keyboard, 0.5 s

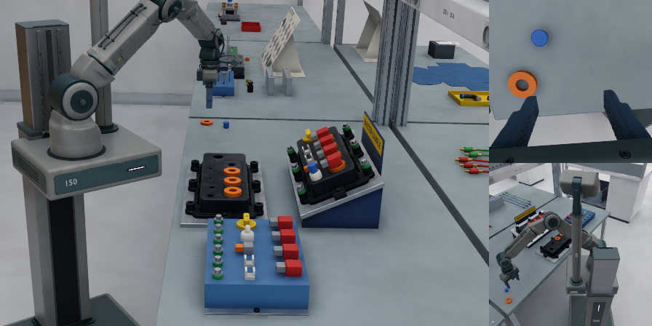R -102 672 2338, 0 100 -1, 3 -1 -100, 68. Base. Camera 780, 1 36 93, 100 -3 0

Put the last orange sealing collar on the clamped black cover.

> a11 f56 w70
